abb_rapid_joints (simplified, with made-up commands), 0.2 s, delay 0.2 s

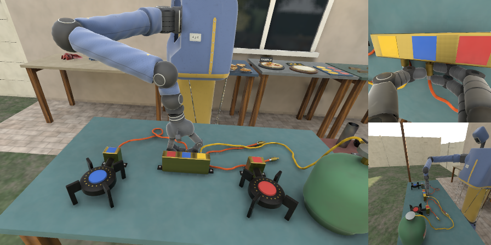R joints 85 41 -100 108 -66 -2 -106, 706 -111 40, -1 25 -97, -14 -96 -25, 9, tips 0 -17 157, 15 15 160, -15 14 160. Torso joints 768. Base. Camera 1338 -171 575, -86 6 -51, 4 100 4
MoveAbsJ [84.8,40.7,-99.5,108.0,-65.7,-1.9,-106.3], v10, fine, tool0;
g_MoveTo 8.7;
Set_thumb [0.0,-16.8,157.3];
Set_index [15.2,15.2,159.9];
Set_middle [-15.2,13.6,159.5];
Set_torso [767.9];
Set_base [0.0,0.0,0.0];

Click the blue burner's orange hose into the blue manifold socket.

MoveAbsJ [84.9,40.1,-99.4,105.8,-65.7,-1.0,-107.6], v50, fine, tool0;
g_MoveTo 0.0;
Set_thumb [0.0,3.8,144.0];
Set_index [15.2,-3.1,149.3];
Set_middle [-15.2,-3.7,149.3];
